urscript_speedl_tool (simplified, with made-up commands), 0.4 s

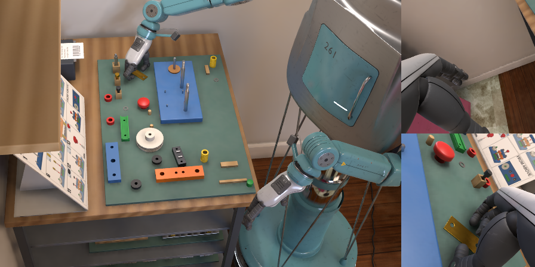R -104 1320 1370, 0 100 0, -62 0 -78, 22, tips 17 20 106, 17 71 107, 6 43 74. L 257 1184 770, 0 100 0, 84 0 55, 96, tips 15 12 123, 21 -106 124, 4 -106 125. Base. Camera 2105, 6 76 65, 100 -8 0

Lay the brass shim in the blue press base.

right: speedl(in_tool([0.000, -0.001, 0.002, 0.00, 0.00, 0.00]), a=5)
right: rq_move(215)
right: set_thumb([0.000, 0.009, 0.000])
right: set_index([0.001, -0.009, 0.002])
right: set_middle([0.000, 0.000, 0.000])
left: speedl(in_tool([0.000, 0.000, 0.000, 0.00, 0.00, 0.00]), a=5)
left: rq_move(0)
left: set_thumb([0.000, 0.000, 0.000])
left: set_index([0.000, 0.000, 0.000])
left: set_middle([0.000, 0.000, 0.000])
set_base([0.000, 0.000, 0.000])
